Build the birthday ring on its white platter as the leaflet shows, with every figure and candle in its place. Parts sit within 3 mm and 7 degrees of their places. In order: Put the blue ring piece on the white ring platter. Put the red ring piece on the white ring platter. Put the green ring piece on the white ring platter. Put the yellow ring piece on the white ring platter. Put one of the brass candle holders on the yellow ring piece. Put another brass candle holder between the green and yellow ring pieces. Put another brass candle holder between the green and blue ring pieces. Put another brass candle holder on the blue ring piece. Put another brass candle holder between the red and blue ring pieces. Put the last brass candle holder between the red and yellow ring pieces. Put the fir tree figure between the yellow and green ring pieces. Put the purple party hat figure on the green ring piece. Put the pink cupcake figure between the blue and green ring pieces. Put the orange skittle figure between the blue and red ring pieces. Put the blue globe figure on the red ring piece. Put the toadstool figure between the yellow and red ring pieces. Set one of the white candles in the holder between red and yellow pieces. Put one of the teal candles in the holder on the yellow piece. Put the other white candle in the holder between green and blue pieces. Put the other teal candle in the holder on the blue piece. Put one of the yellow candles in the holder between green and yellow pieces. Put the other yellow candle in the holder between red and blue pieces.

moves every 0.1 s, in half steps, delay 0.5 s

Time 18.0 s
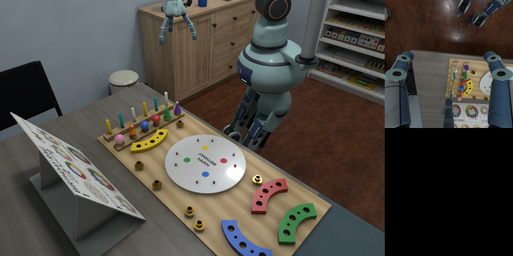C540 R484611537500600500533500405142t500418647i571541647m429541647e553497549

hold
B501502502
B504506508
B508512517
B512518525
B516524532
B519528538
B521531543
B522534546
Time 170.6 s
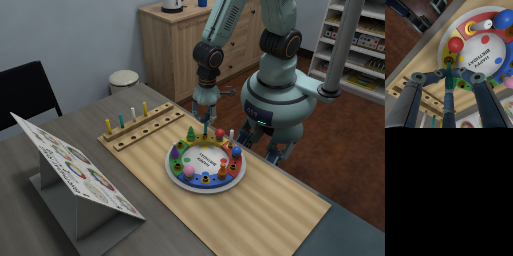C540 R514657449500600500451500413008t500488646i512506646m491506646e553522480

R500510500
R500510500
R500510500
R500510500
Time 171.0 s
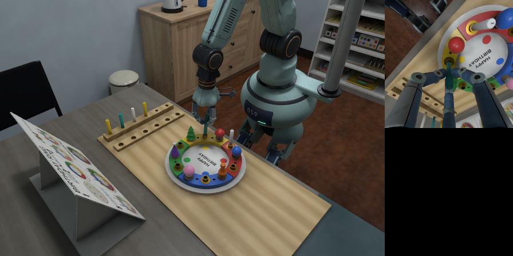C540 R514659449500600500451500413008t500488646i512506646m491506646e552523479

R500510500
R500510500
R500510500t500507496i490495494
R500510500
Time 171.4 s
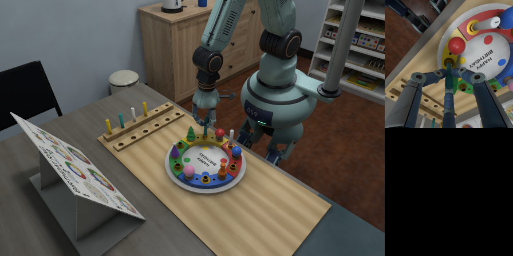C540 R514661449500600500451500413008t500488646i512506646m491506646e551524477

R500508500
hold
hold
hold
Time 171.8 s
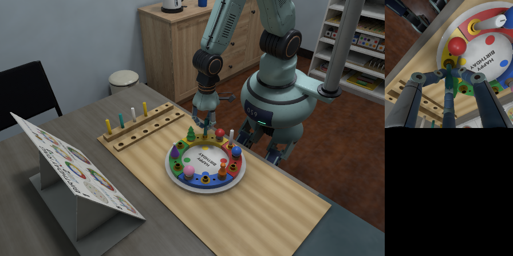C540 R514663449500600500451500413008t500488646i512506646m491506646e549525477

Rt500503499i495497498m505497498
Rt500501500i499500500m501500500
Rt500498500i502501500m498501500
Rt500496500i504502500m497502500
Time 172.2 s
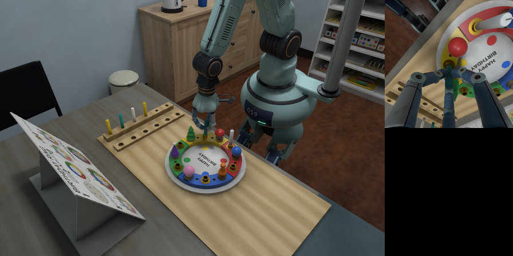C540 R514664449500600500451500413008t500488645i511506646m491506646e548526476

Rm497502499
Rm496502500
Rt500498500m496502500
Ri501501500m496502500
R500492500t500498500
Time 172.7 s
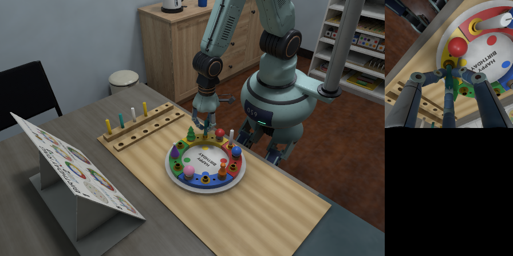C540 R514664449500600500451500413013t500485646i513508646m489507647e548526476

R500478500i501501500
R497456501t500499501
R495432503
R470428513500498500500
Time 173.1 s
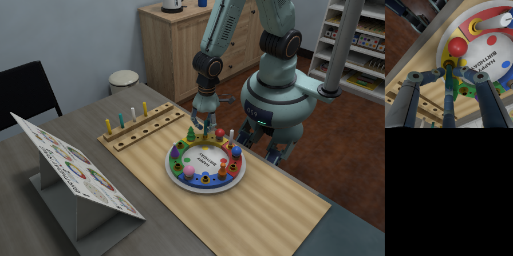C540 R514664449500600500451500413020t500482646i516509646m485509646e548526476

R430442527500494500500
R399466538501492498500
R384486544503490499500
R383502548502490501500
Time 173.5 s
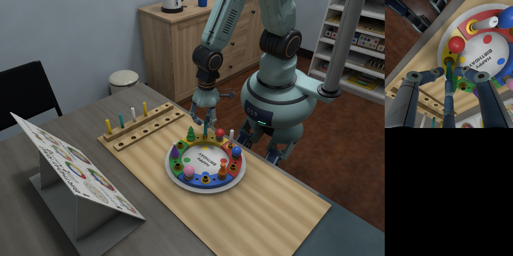C540 R513655450500600500451500413023t500481647i517510646m483510646e554522481

R383510548501490503500
R384514546501490503500
R384518546501490503500
R381522547501492503500
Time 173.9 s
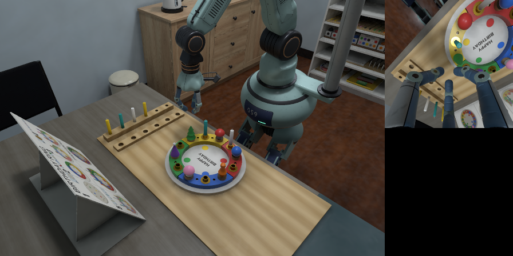C540 R494646457501600500456500410023t500481647i517510646m483510646e550523484

R381524547501492503500
R394524541501490503500
R413526532499492502500
R440526522499496502500
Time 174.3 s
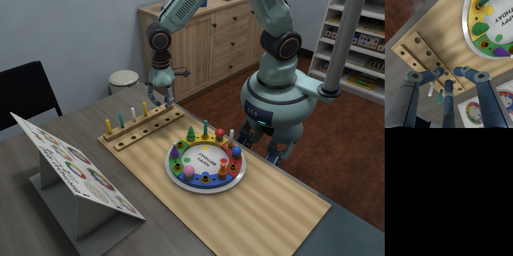C540 R468649467501600500464500407023t500481647i517510646m483510646e534531485

R464524513501498503500
R484518505501498503500
hold
hold
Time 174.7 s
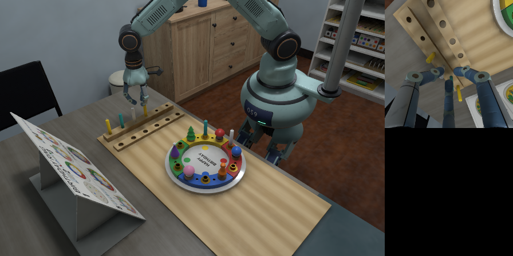C540 R446654476501600500469500405023t500481647i517510646m483510646e518545488

R500500500
hold
R500508500
R498522499
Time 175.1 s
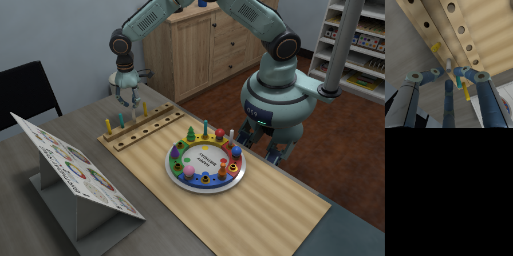C540 R441658478500600500471500404023t500481647i517510646m483510646e514549488

R498538499
R498550499
R500548500t500502499i498499499m502499499
R500534500t500506498i494496498m506497498
R502520501t500505500i497498501m503498501
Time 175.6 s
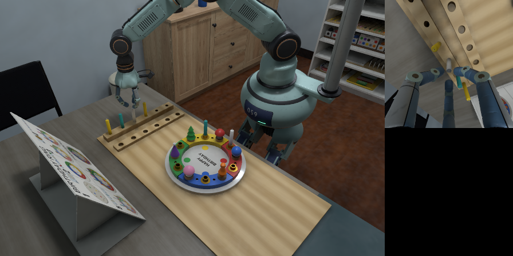C540 R441659478500600500471500404023t500481647i517510646m483510646e513550488

Ri498499501
R500502500t500503501i498499501m502499501
Rt500504500i496498500m504498500
Rt500502500i498499500m503498500
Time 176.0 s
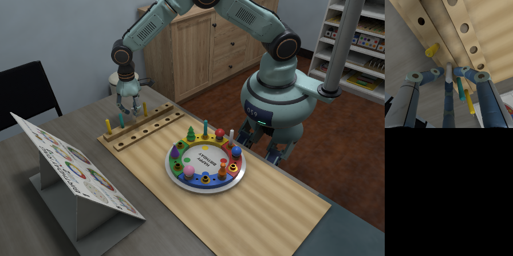C540 R440669478500600500471500404021t500482646i516509646m484509646e510555488

Rt500503498i496497497m504497497
Rt500506497i492495495m508495495
Rt500508495i489494493m511494493
R500492500i490495495m510495495
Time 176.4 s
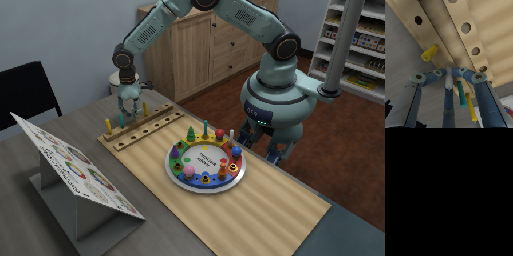C540 R441670478500600500471500404012t500487647i513507647m487508647e510555488

R501476498t500507496
R503452497
R507428492
R523422468
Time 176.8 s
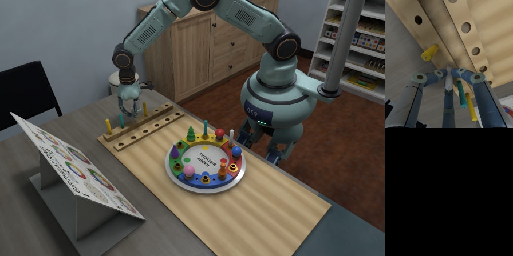C540 R441670478500600500471500404009t500488646i511506646m489506646e510555488

R549434430
R569452401
R576472391
R580484387
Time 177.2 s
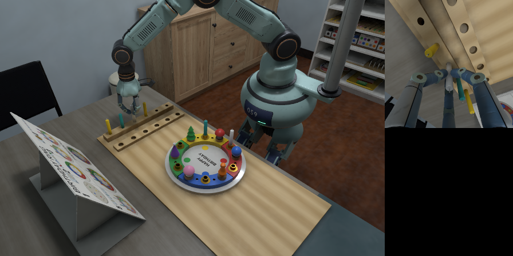C540 R441663477500600500471500404008t500489645i511506646m489506646e514550488

R576492391
R576496391
R579498389
R579502389
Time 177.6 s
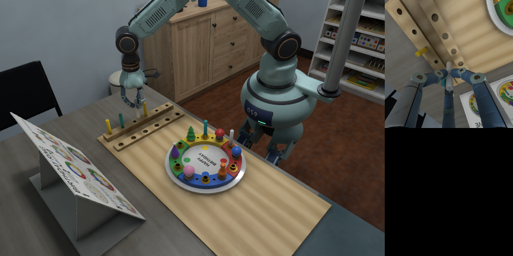C540 R452650461499600501471500404008t500489645i511506646m489506646e525540480

R577508389
R569518401
R556530420
R536536449
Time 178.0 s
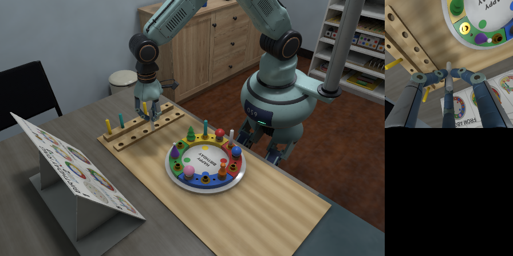C540 R470648437499600501471501404008t500489645i511506646m489506646e534537471

R516534476
R504524493
hold
hold
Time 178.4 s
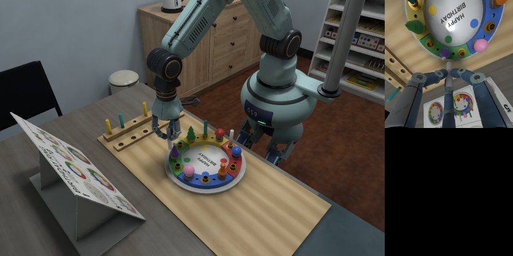C540 R486651414500600501471501404008t500489645i511506646m489506646e539539462

hold
R497502501
R498506499
R498510499
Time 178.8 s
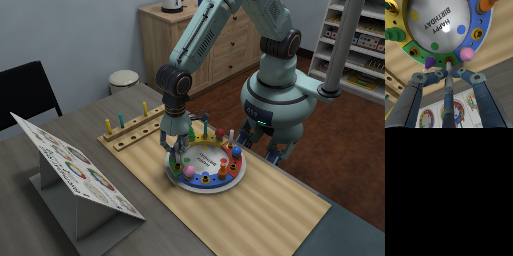C540 R489657409500600501471501404008t500489645i511506646m489506646e538542459

R498510499t500506497i491494495m510494494
R500510500
R500510500
R500510500
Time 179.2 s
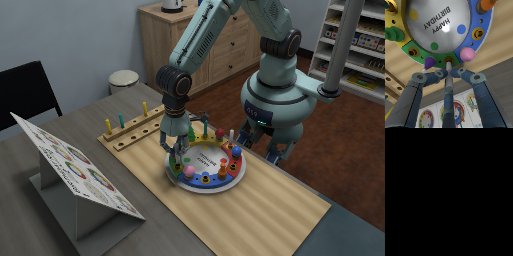C540 R489658409500600500471500404008t500489645i511506646m489506646e538542459

R500510500
R500512500
R500512500
R500510500
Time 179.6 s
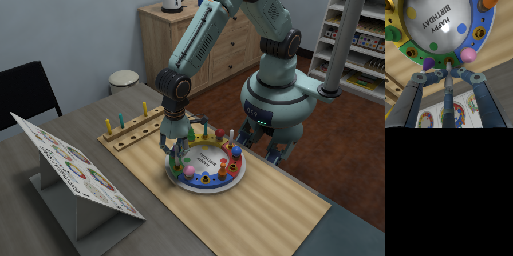C540 R489660409500600500471500404008t500489646i511506646m489506646e537543458

R500510500
R500510500
R500510500
R500508500
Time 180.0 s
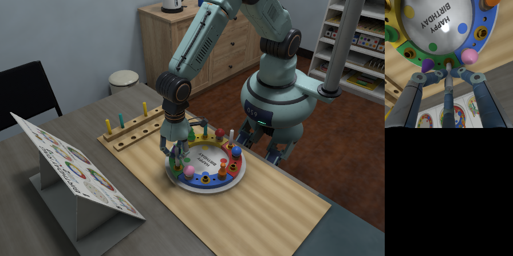C540 R489662409500600500471500404008t500489646i511506646m489506646e536544457

hold
hold
hold
Rt500503499i495497498m505497498
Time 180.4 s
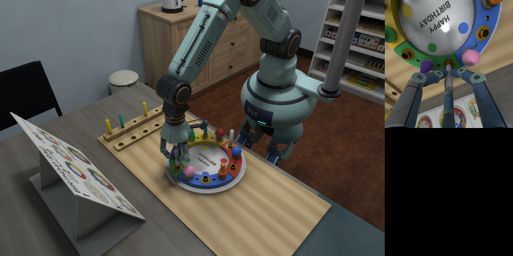C540 R489664409500600500471500404008t500489646i511506646m489506646e536545457

Rt500501500i499500500m501500500
Rt500498500i502501500m498501500
Rt500496500i504502500m497502500
Rt500496499m496502499
Rt500497500i503502500m497502500
Rt500497500i502502500
hold
R500492500t500498501m499501501
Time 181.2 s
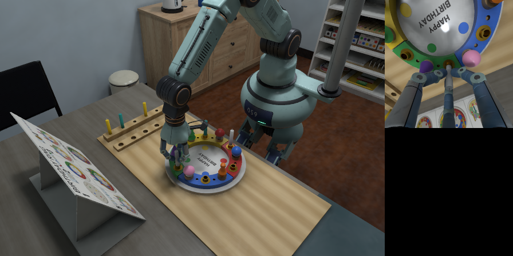C540 R489665409500600500471500404012t500487646i512507646m488507646e536546457

R500476500
R497454501i501501500
R494430506t500499500
R474426527
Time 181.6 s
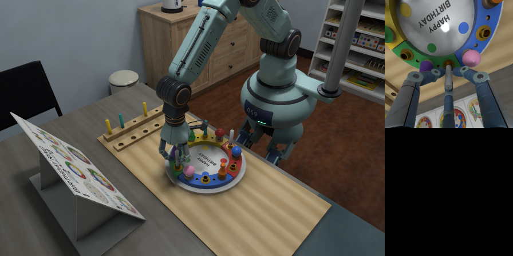C540 R489665409500600500471500404020t500482646i516509646m484509646e536546457

R443440559
R418466582
R406488593
R406502593
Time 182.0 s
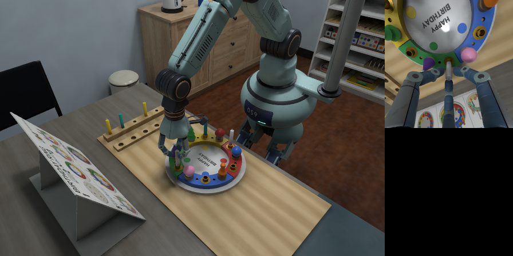C540 R488655410500600500471500404022t500481647i516510646m484510647e538541460

R408510592
R408514594
R407516596
R408518594
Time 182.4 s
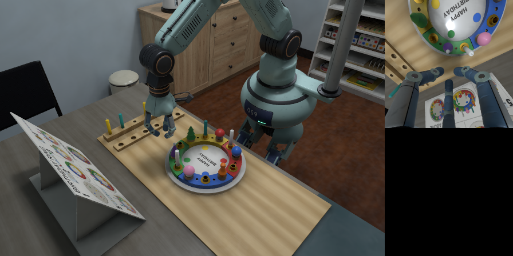C540 R472647426500600500471500404023t500480647i517510646m484510647e534539468

R408522592
R415524584
R431524570
R453522547
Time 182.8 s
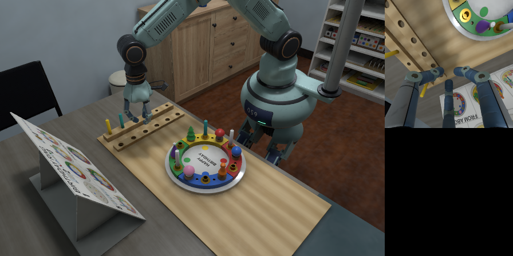C540 R455649443501600500471500404023t500480647i517510646m484510647e526543473

R472522528
R487516513
R497508503
hold
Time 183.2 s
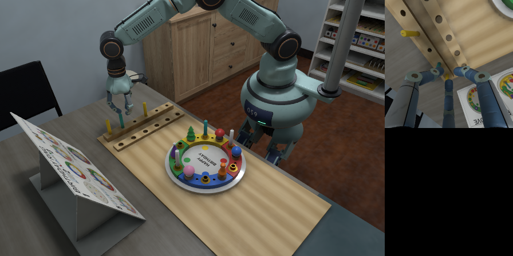C540 R434654464501600500471500404023t500480647i517510646m484510647e511556483

hold
R500500500
R500508500
R500522500
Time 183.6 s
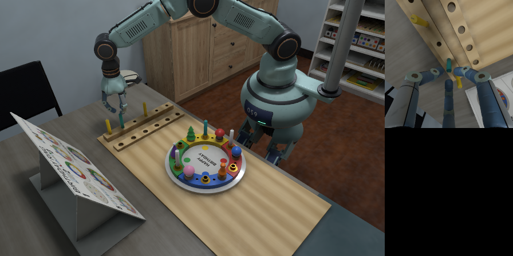C540 R430658468500600500471500404023t500480647i517510646m484510647e508560484

R500538500
R498548499
R500548500t500502499i498499499m503498498
R500536500t500505498i494496498m507496497
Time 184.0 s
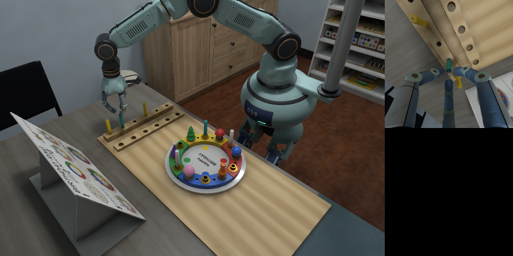C540 R430658468500600500471500404023t500480647i517510646m484510647e508560484

R500520500t500505500i497498500m504498500
R500508500t500503501i498499501m502499501
Rt500502501i498499501m501499501
Rt500504501i497498501m503498501
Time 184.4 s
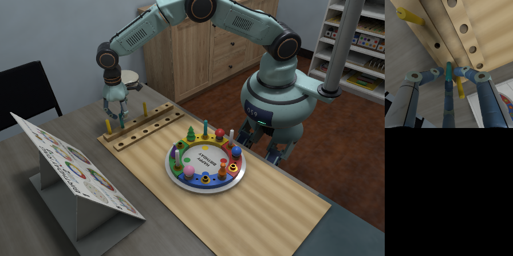C540 R430668468500600500471500404022t500481646i517510646m484509646e506565484

Rt500505500i496498500
Rt500501499i499499499m501499499
Rt500503497i495497496m505497496
Rt500506496i491495495m509495494
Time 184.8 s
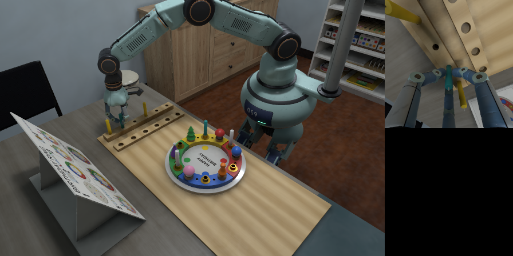C540 R430671468500600500471500404013t500485646i513508646m488507646e505566484

Rt500508496i490494494m510494494
hold
R500490500i491495495
R500474500
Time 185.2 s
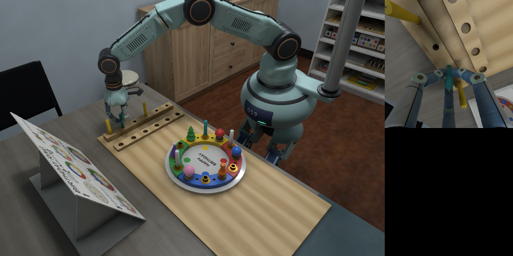C540 R430670468500600500471500404011t500487647i512507647m489506647e505566484

R503450497
R509426492
R527410475
R554408451
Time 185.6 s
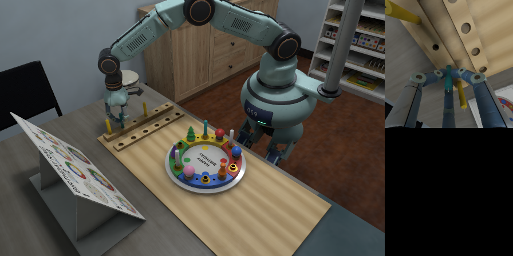C540 R430670468500600500471500404008t500487646i511506645m490506646e505565484

R580424430
R593444417
R601462411
R604476408
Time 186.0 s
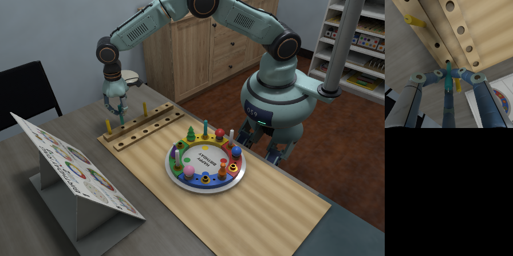C540 R433655466500600500471500404008t500487646i511506645m490506646e511556483

R605486406
R603492406
R606496404
R607500405
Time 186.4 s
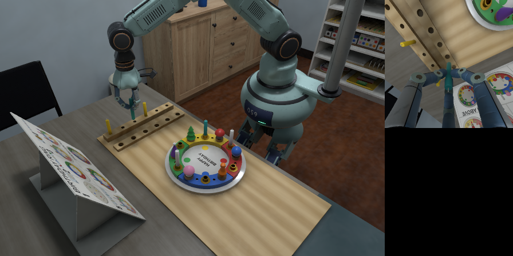C540 R452642449499600500471500404008t500487646i511506645m490506646e526541477

R605504406
R602510408
R602520409
R601534411
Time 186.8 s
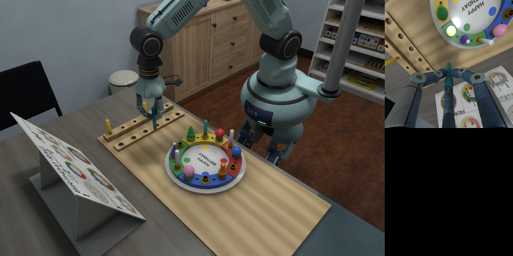C540 R475639428499600501471500404008t500487646i511506645m490506646e538534471

R585548423
R558560446
R531558470
R513546487
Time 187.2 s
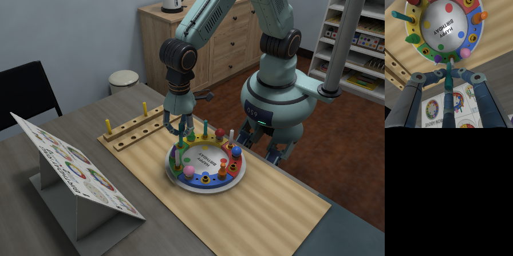C540 R498642408499600501471501404008t500487646i511506645m490506646e547533464

R503528497
hold
hold
R500500500
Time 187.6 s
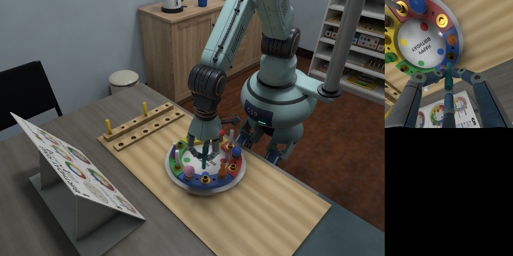C540 R512653396500600501471501404008t500487646i511506645m490506646e549538455

hold
R500504500
R499506502
R499510502
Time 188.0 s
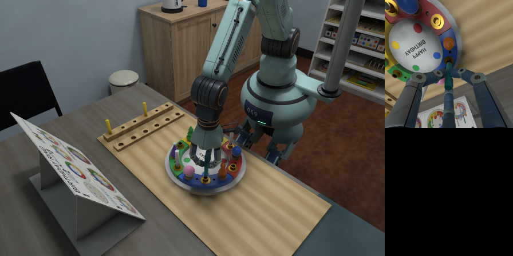C540 R512657395500600500471500404008t500487646i511506645m490506646e548539453

R500510500
R500510500
R500510500
R500510500
R500510500
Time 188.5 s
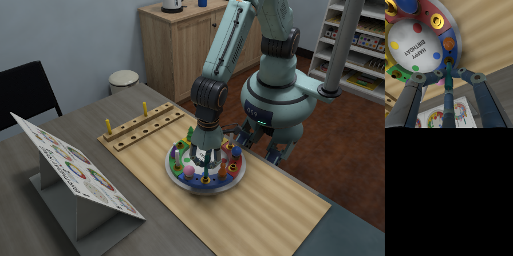C540 R512658395500600500471500404008t500487646i511506645m490506646e548540453

R500510500
R500512500
R500510500
R500510500
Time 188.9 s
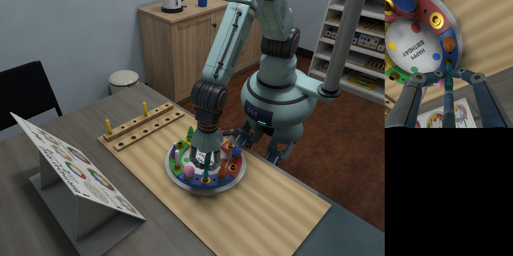C540 R512660395500600500471500404008t500487646i511506645m490506646e547541452

R500510500
R500510500
R500508500
Ri492495496m509494495
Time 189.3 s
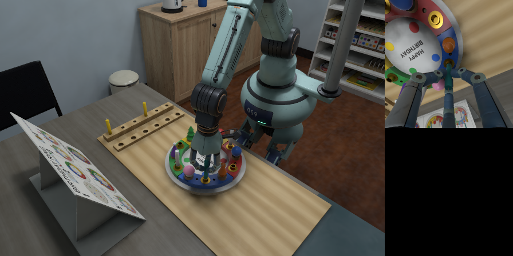C540 R512663395500600500471500404008t500487646i511506645m490506646e546542451

hold
hold
Rt500504498i496497498m504497498
Rt500501500i499500500m499500500
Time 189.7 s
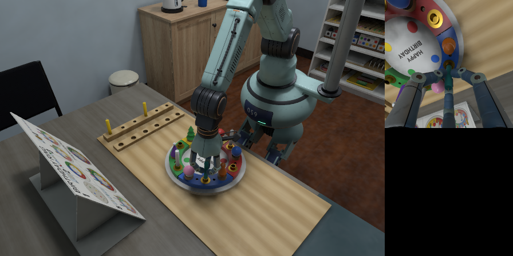C540 R512665395500600500471500404008t500487646i511506645m490506646e546543450

Rt500498500i502501500m498501500
Rt500496500i503502500m497502500
Rt500496500i504502500m497502500
Rt500497500m497502500
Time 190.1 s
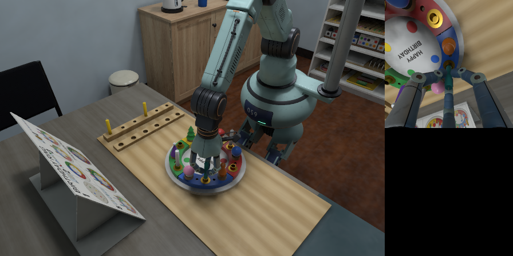C540 R512665395500600500471500404009t500487646i511506646m490506646e546543450

Rt500498500m497502500
Rt500498500i502501500
R500492500
R500478500m499501500
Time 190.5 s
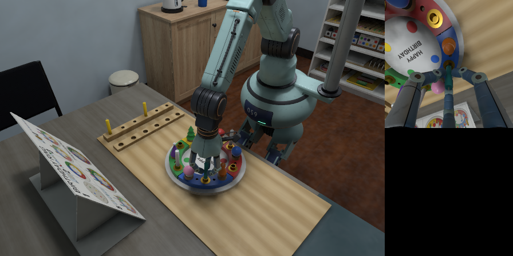C540 R512665395500600500471500404015t500484646i514508646m487507646e546543450

R497454501
R495428503
R472426520
R432446547
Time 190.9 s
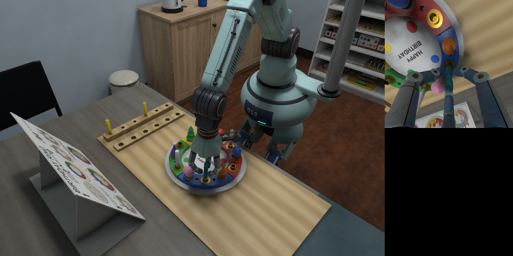C540 R512664395500600500471500404021t500481646i516509646m484509646e546543451

R402472567
R392488572
R394498572
R393504574
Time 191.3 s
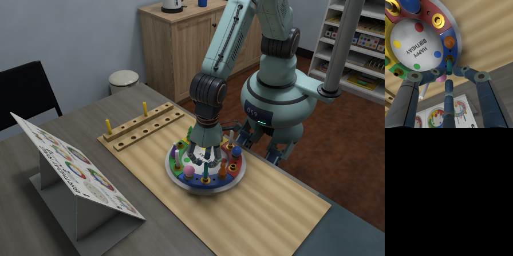C540 R511653396500600500471500404022t500481646i517510646m484510646e548539454

R391508573
R391508575
R391510573
R394512572
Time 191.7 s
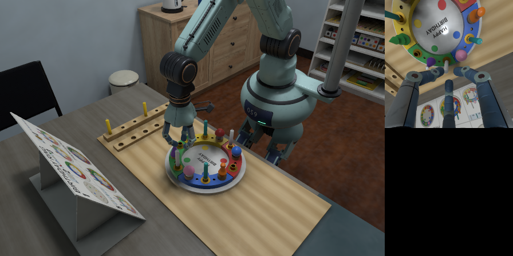C540 R487647412500600500471500404022t500481646i517510646m484510646e540537463

R394512572
R391512573
R391514573
R394516572
